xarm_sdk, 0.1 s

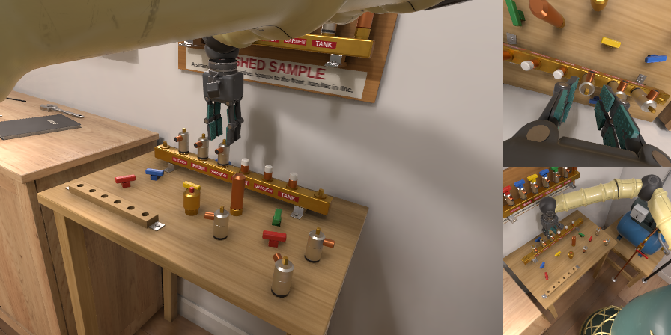R 765 158 901, 12 2 -99, -28 96 -1, 40. Camera 283 -379 1131, 68 61 -40, 70 -71 9
arm.set_servo_cartesian([764.9, 158.0, 900.9, -179.5, 7.1, -164.0])
arm.set_gripper_position(307)

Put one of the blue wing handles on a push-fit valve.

arm.set_servo_cartesian([774.9, 167.0, 914.7, -176.1, 7.3, -160.5])
